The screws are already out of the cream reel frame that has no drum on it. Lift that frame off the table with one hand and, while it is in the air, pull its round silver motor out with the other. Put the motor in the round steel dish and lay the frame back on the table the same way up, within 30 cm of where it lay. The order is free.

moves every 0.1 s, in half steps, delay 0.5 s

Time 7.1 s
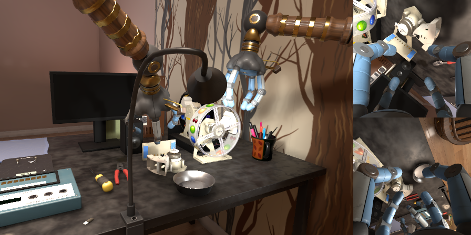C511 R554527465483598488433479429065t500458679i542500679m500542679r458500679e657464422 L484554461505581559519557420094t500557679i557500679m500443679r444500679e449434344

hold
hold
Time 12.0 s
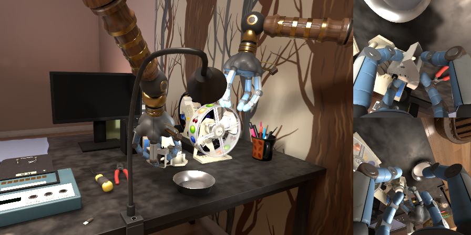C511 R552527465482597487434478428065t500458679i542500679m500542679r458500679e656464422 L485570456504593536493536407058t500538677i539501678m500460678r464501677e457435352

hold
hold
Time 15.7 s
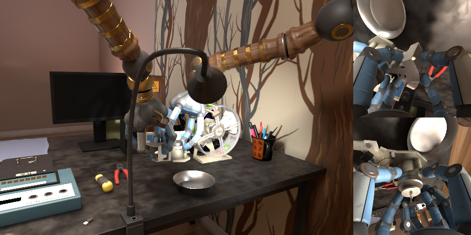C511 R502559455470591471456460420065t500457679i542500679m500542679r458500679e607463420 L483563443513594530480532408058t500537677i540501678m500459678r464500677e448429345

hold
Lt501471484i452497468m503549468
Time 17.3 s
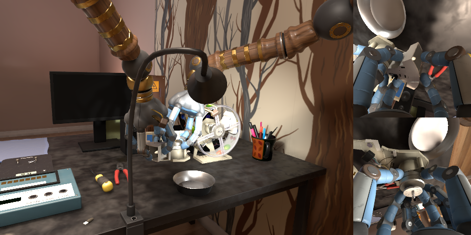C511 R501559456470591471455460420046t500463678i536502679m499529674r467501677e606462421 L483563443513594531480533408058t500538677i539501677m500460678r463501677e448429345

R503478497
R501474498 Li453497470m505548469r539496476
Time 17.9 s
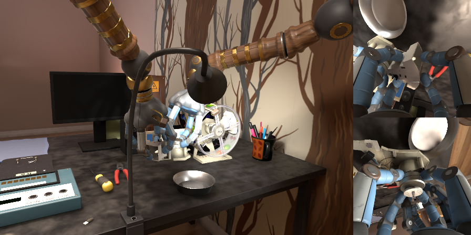C511 R501558456470591471455460420045t500464677i536502679m498529675r467501677e607462421 L484562443514594531480534408058t500538677i539500677m500460678r464501677e447429344

R512446510
R515442511
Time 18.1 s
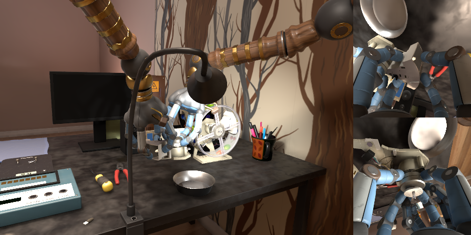C511 R500556456470591471455460420045t500464677i536502679m499529675r467502677e607462421 L483562443514594531480534408058t500538677i539500677m500460678r464501677e447428344

R512454508
R509476505
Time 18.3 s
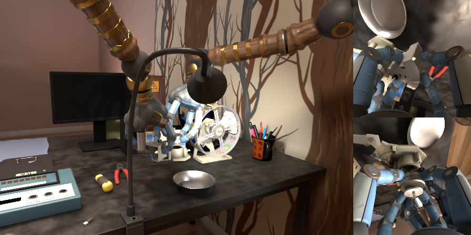C511 R501553456470591471456460420045t500464677i536502679m499529675r467502677e608461422 L483563443514594531480533408058t500538677i539500677m500460678r464501677e448429345

Ri453494465m503467481 Lt501472485m506547470r539496477
hold
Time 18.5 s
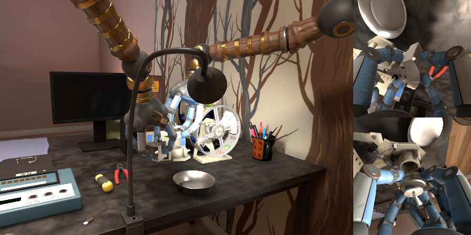C511 R502548457470591471456460420045t500464677i536502679m499529675r467502677e610460424 L483563443514594531480533408058t500538677i539500677m500460678r464501677e448429345

R501498496
Ri452494465m503468482r542494470
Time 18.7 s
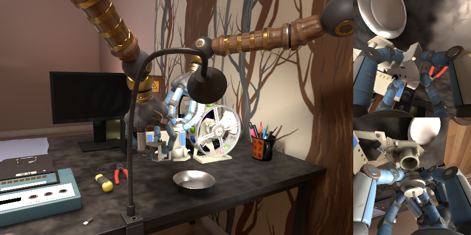C511 R503542458470591471456460420045t500464677i536502679m499529675r467502677e613459425 L483563443514594531480533408058t500538677i539500677m500460678r464501677e448429345

hold
hold
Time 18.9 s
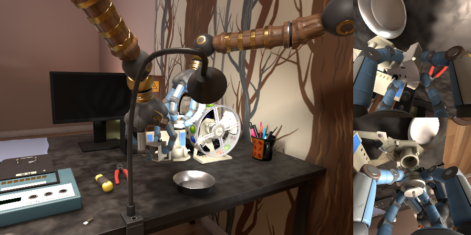C511 R503541459470591471456460420045t500464677i536502679m499529675r467502677e614459426 L483563443514594531480533408058t500538677i539500677m500460678r464501677e448429345

Ri452494464m503469483
hold
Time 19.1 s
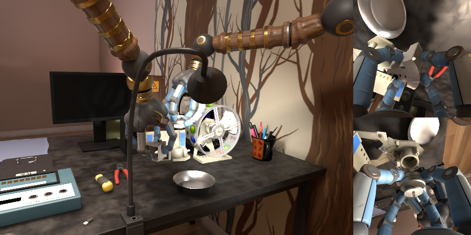C511 R503541459470591471456460420045t500464677i536502679m499529675r467502677e614459426 L483563443514594531480533408058t500538677i539501677m500460678r464501677e448429345

hold
R520502496m504470484r542493470 L495514522506496500500
R538506493500502500500 L488534546510492501500
R546508493498504499500 L488554559510490501500t501472485r538495478
R542506494498504499500m504471485 L488564561510492503500e580574539
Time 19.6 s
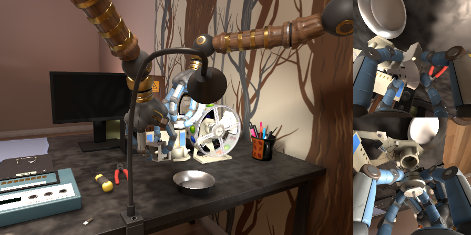C511 R503541459470591471456460420045t500464677i536502679m499529675r467502677e614459426 L483563443514594531480533408058t500538677i539501677m500460678r464501677e448429345

R535506496 L491562543508494502500
R525504495e510500503 L492550527508494502500
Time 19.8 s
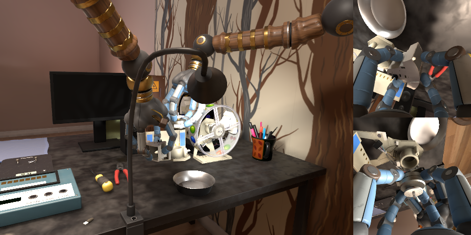C511 R504541459470591471456460420045t500464677i536502679m499529675r467502677e614459426 L483563444513594531480533408058t500538677i539501677m500460678r464501677e448429345

R512500495i452493463m504472486r542492469 L495538511
R504496495501500498500 L498524501
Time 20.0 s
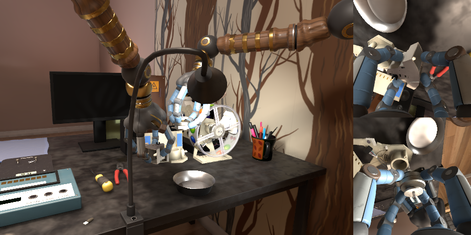C511 R508542458470591471455460420045t500464677i536502679m499529675r467502677e618461425 L481568450512593535483536408058t500538677i539501677m500460678r464501677e452434347

L499510496
R501496498
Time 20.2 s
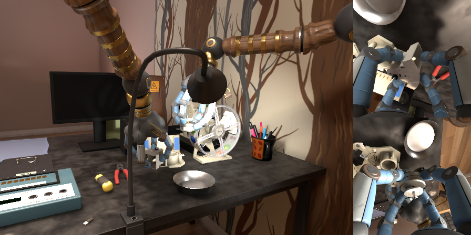C511 R512543458469591471454459421045t500464677i536502679m499529675r467502677e622463424 L480576457511592537485538409058t500538677i539501677m500460678r464501677e460441350

Ri451493462m504473487
hold
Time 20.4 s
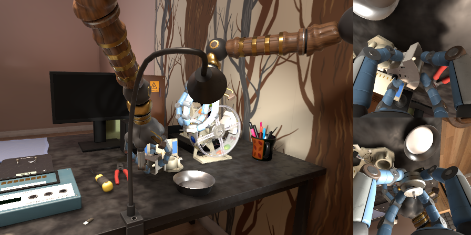C511 R515544458469591471454459421045t500464677i536502679m499529675r467502677e625464424 L479581460510592538487539409058t500538677i539501677m500460678r464501677e466447352

hold
Rm505474488r543491469
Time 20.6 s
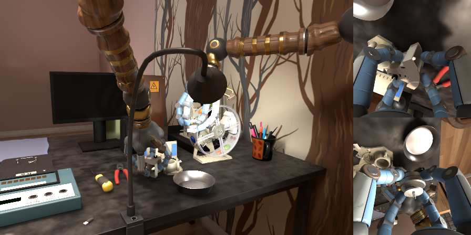C511 R515544457470591471453460421045t500464677i536502679m499529675r467502677e625464424 L479584460509592539487540409058t500538677i540501677m500460678r464500677e470451352

hold
R501496498
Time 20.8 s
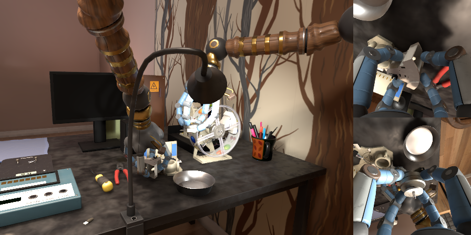C511 R515544457470591471453460421045t500464677i536502679m499529675r467502677e625464424 L479584460509592539487540409058t500538677i540501677m500460678r464500677e470451352

Rm505475489
Lt501472485i453495470m506547470r537496479
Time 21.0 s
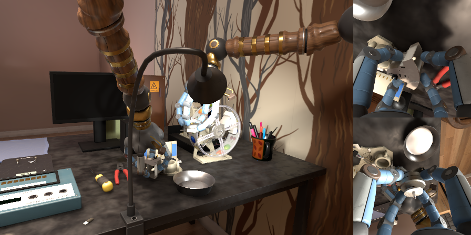C511 R515544457470591471453460421045t500464677i536502679m499529675r467502677e625464424 L479584460509592539487540409058t500538677i540501677m500460678r464500677e470451352

R502498499
hold
R502498494i451492461m505476489 L503498497499500502500t500485494i474497488m504527488r520498491
R503502490502498499500 Lt500501500i499500500m500501500r501500500
R507506485504496499500m505477490r543490469 Li501500500m500499500r499500500
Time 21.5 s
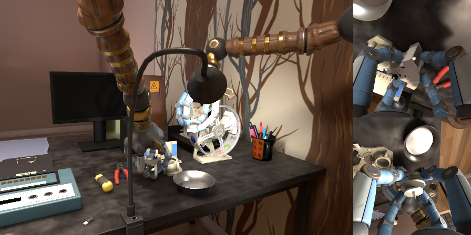C511 R515544458470591471453460421045t500464677i536501679m499529675r467501677e625464424 L479584460509592539487540409058t500538677i540501677m500460678r464500677e470451352

R508508481505494497500 Lt500501500r498500500
R506512479506494495500 Lt500501500i501500500m500499500r498500500
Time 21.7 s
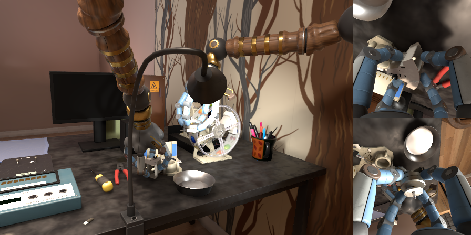C511 R515544458470591471453460421045t500464677i536501679m499529675r467501677e625464424 L479584460509592539487540409058t500538677i540501677m500460678r464500677e470451352

R506516475507492496500i450492460m506478491 Lt500502500i501500500m500499500r498500500
R506518473507492496500 Lt500511500i509500500m500492500r488500500
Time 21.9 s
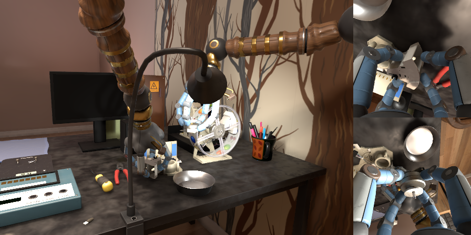C511 R515544457470591471453460421045t500464677i536501679m499529675r467501677e625464424 L479584460508592539486540409059t500538677i540501677m500459678r464500677e470451353

R505518470507490496500 Lt500519501i516499501m500484500r483500501
R503520470508490494500 L500486494t500513501i513499501m500484500
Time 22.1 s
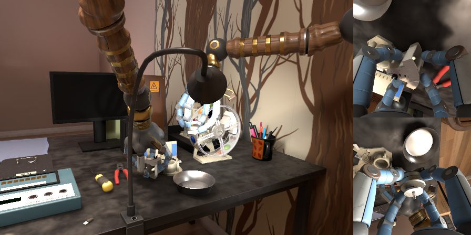C511 R515546456471592473455462420045t500464677i536501679m499529675r467501677e626464424 L479584460508592539486540409063t500540677i542501678m500457678r462500678e470451353

R502524467510490495500m506479492r543489469 L496466486501500498500i507499501m500493501
R500530466510490495500 L482444482501504498500i501500500
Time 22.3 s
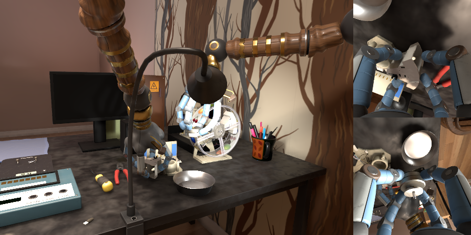C511 R516547454474593474456464418045t500464677i536501679m499529675r467501677e626465423 L479584460508592539486540409064t500540677i543501678m500456678r461500678e470451353

R498538464510490495500 L470428481503508497500m500502500e439456475
R495554463510490495500i450492459m506480492e474506490 L455420488506508495500e441460467
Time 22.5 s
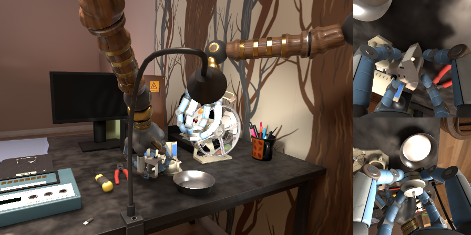C511 R517550451476594476458467415045t500464677i536501679m499529675r467501677e627466422 L479584460508592539486540409075t500547678i547501678m500452678r455500678e470451353

R492572464510490495500e462508486 L442422497508506494500r499500500e451474462
R492580470508492494500e456510480 L447426503508504494500
